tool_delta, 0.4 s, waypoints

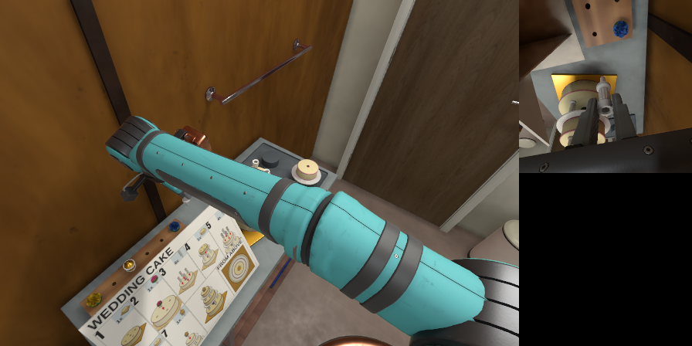R -165 544 440, 19 94 28, -83 1 56, 18. Camera 763, 4 72 69, 100 -6 0

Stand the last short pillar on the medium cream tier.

R351443519499499501495
